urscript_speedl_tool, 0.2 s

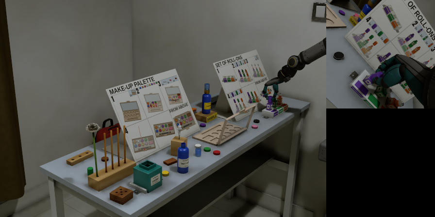R 526 646 1930, 1 100 0, -80 1 60, 13, tips 13 27 104, 18 51 105, 4 53 104. Base. Camera 739, 0 34 94, 100 0 0

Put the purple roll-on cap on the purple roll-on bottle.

speedl(in_tool([0.005, 0.003, 0.000, 0.00, 0.03, 1.10]), a=5)
rq_move(255)
set_thumb([0.000, 0.000, 0.000])
set_index([0.000, 0.000, 0.000])
set_middle([0.000, 0.000, 0.000])
set_base([0.000, 0.000, 0.00])
